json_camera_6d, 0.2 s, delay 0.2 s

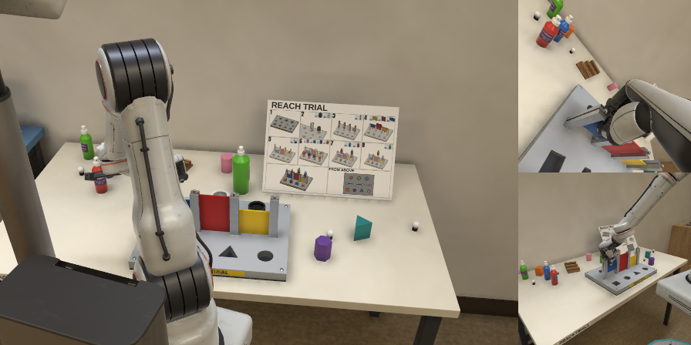R -248 76 1401, 29 76 58, 13 -63 76, 0, tips 21 54 176, 32 72 178, 8 74 177, -14 61 80, -31 59 72. Base. Camera 1736, 2 -83 -56
{"arm": {"position": [-0.248, 0.076, 1.401], "rotation": [-0.950, 0.145, 0.276, 0.125, -0.633, 0.764], "gripper": 0.000, "thumb": [0.021, 0.054, 0.176], "index": [0.032, 0.072, 0.178], "middle": [0.008, 0.074, 0.177], "ring": [-0.014, 0.061, 0.080], "little": [-0.031, 0.059, 0.072]}, "base": [0.000, 0.000, 0.000]}

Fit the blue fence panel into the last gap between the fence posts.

{"arm": {"position": [-0.249, 0.104, 1.419], "rotation": [-0.949, 0.139, 0.283, 0.132, -0.638, 0.759], "gripper": 0.001, "thumb": [0.027, 0.087, 0.162], "index": [0.028, 0.052, 0.169], "middle": [0.008, 0.061, 0.170], "ring": [-0.014, 0.062, 0.079], "little": [-0.030, 0.059, 0.073]}, "base": [0.000, 0.000, 0.000]}
